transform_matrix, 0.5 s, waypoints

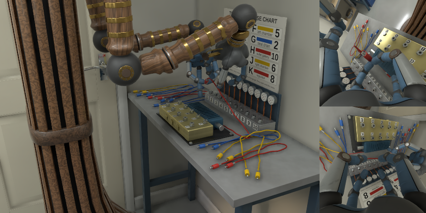R 490 -167 1095, 8 49 -87, 66 63 41, 53, tips 0 -36 179, 36 0 179, 0 36 179, -36 0 179. L 497 -32 1033, -20 -68 -71, -96 27 1, 0, tips 0 9 161, 116 0 177, 0 -10 164, -116 0 176. Camera -202 -1204 1485, 35 86 -38, 92 -39 -3
right matrix: -0.744 0.663 0.077 0.490 0.608 0.625 0.489 -0.167 0.277 0.411 -0.869 1.095; gripper: 0.053; thumb: 0.000 -0.036 0.179; index: 0.036 0.000 0.179; middle: 0.000 0.036 0.179; ring: -0.036 0.000 0.179
left matrix: -0.188 -0.962 -0.196 0.497 -0.680 0.272 -0.681 -0.032 0.708 0.005 -0.706 1.033; gripper: 0.000; thumb: 0.000 0.009 0.161; index: 0.116 0.000 0.177; middle: 0.000 -0.010 0.164; ring: -0.116 0.000 0.176

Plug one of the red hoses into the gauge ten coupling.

right matrix: -0.600 0.776 0.192 0.470 0.586 0.264 0.766 -0.140 0.544 0.572 -0.614 1.138; thumb: 0.000 -0.036 0.178; middle: 0.000 0.037 0.179
left matrix: -0.189 -0.962 -0.196 0.497 -0.680 0.272 -0.681 -0.032 0.709 0.004 -0.705 1.033; thumb: 0.000 -0.006 0.147; middle: 0.000 0.019 0.135
